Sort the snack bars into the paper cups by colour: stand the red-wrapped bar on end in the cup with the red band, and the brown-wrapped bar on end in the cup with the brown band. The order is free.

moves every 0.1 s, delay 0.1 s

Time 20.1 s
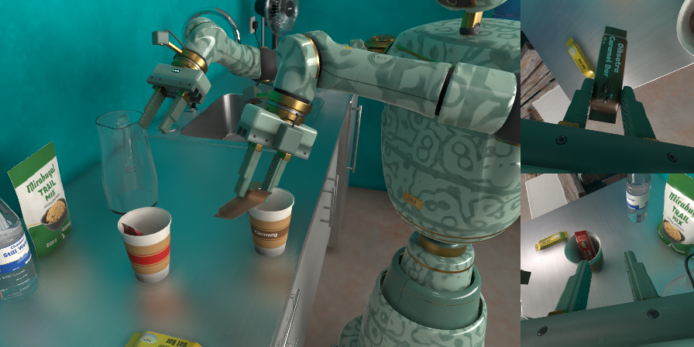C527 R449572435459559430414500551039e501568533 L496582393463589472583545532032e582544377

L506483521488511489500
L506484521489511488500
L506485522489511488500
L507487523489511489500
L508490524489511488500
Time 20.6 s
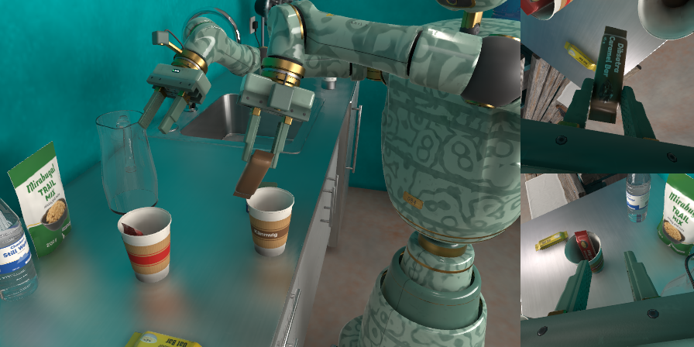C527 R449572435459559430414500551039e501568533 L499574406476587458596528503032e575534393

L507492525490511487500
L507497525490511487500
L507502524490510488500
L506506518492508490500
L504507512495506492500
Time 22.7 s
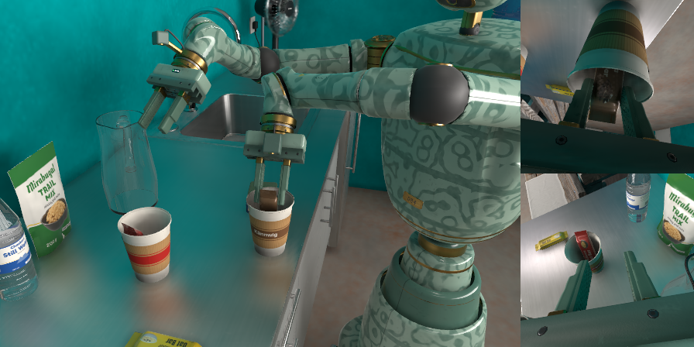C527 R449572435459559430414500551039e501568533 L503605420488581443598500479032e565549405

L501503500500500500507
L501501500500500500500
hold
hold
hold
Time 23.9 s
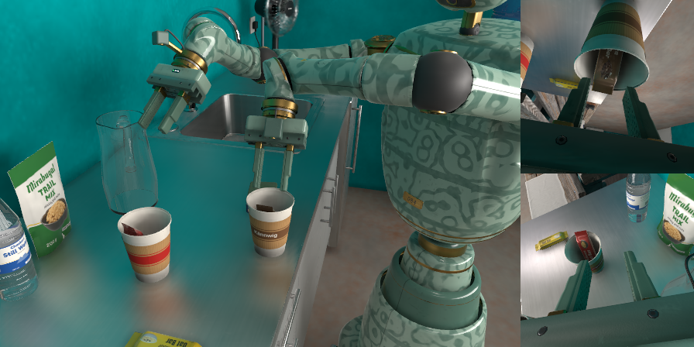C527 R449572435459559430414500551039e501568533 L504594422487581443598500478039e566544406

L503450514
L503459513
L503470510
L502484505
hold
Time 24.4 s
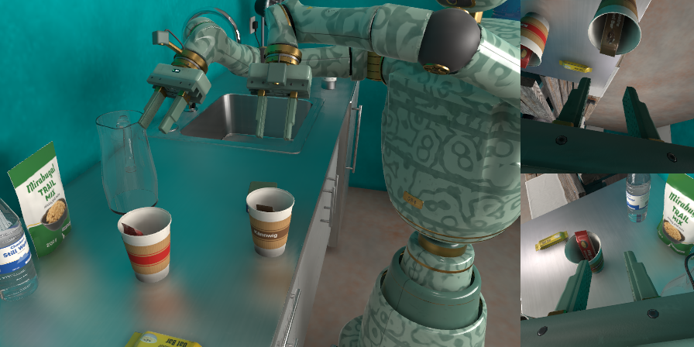C527 R449572435459559430414500551039e501568533 L505573428487581443598500478039e569530414

hold
hold
hold
hold
hold
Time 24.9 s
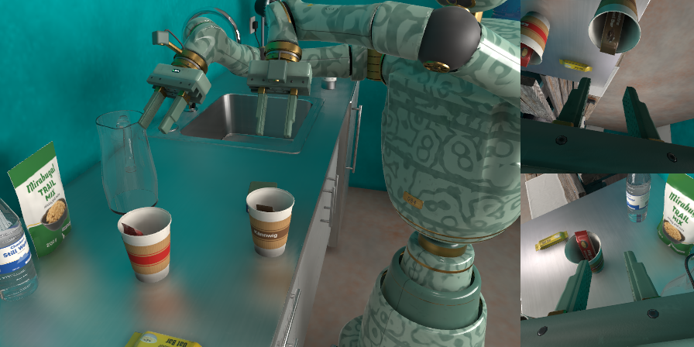C527 R449572435459559430414500551039e501568533 L505573428487581443598500478039e569529415

hold
hold
hold
hold
hold
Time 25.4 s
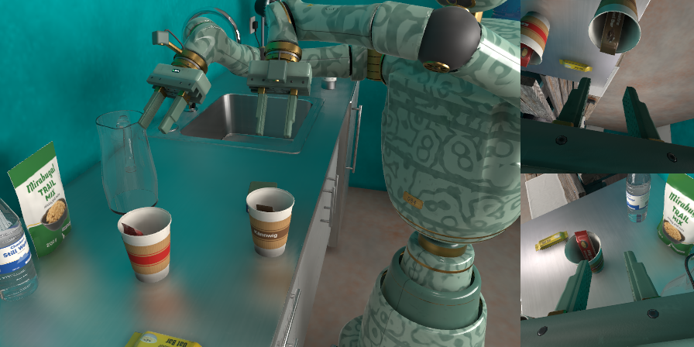C527 R449572435459559430414500551039e501568533 L505573428487581443598500478039e569529415

done
